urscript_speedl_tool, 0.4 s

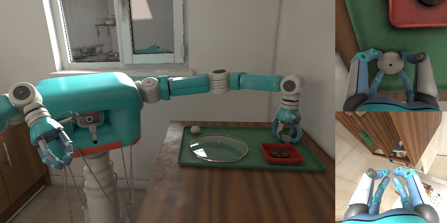R -291 322 538, 53 74 -42, -15 -40 -90, 13, tips 0 -14 123, 13 0 123, 0 13 123, -13 0 123. L 446 418 827, 0 100 0, -81 0 -58, 51, tips 0 32 123, 34 0 122, 0 -33 122, -31 0 122. Base. Camera 433, -1 33 94, 100 4 0

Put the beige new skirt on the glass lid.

speedl(in_tool([0.000, 0.000, 0.000, 0.00, 0.00, 0.00]), a=5) # right
rq_move(229) # right
set_thumb([0.000, 0.000, 0.000]) # right
set_index([0.000, 0.000, 0.000]) # right
set_middle([0.000, 0.000, 0.000]) # right
set_ring([0.000, 0.000, 0.000]) # right
speedl(in_tool([0.001, 0.001, -0.019, 0.00, 0.00, 0.00]), a=5) # left
rq_move(182) # left
set_thumb([0.000, 0.000, 0.000]) # left
set_index([0.000, 0.000, 0.000]) # left
set_middle([0.000, 0.000, 0.000]) # left
set_ring([0.000, 0.000, 0.000]) # left
set_base([0.000, 0.000, 0.000])
